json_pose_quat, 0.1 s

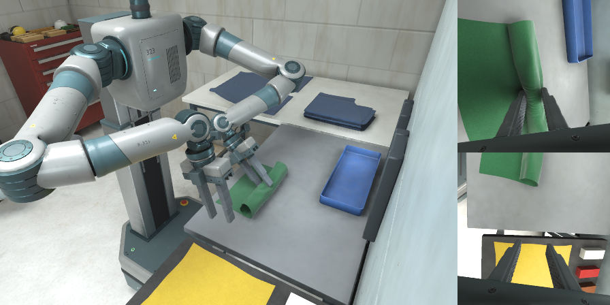R 559 -296 127, 27 0 -96, 96 0 27, 49. L 547 -15 29, 69 0 -72, 72 0 69, 31. Base. Camera 905 -759 707, -47 69 -55, 84 55 -3
{"right": {"position": [0.559, -0.296, 0.127], "rotation": [0.094, 0.700, 0.701, 0.095], "gripper": 0.049}, "left": {"position": [0.547, -0.015, 0.029], "rotation": [0.264, 0.655, 0.658, 0.263], "gripper": 0.031}, "base": [0.000, 0.000, 0.000]}

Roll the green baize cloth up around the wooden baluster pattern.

{"right": {"position": [0.559, -0.295, 0.127]}, "left": {"position": [0.547, -0.015, 0.030], "rotation": [0.273, 0.651, 0.655, 0.269], "gripper": 0.046}}
